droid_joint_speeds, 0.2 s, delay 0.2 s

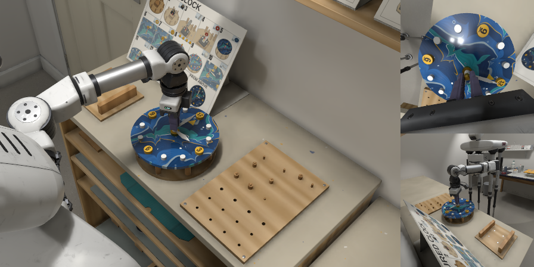R joints -62 106 88 88 74 93 42, 769 160 94, 0 0 -100, 93 36 -1, 13. Torso joints 584. Base. Camera 23 -420 1020, 58 39 -72, 57 -82 2

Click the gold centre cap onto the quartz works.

[0.01, 0.00, 0.01, -0.01, 0.00, 0.00, 0.00, 0.78, 0.000, 0.000, 0.000, 0.00]
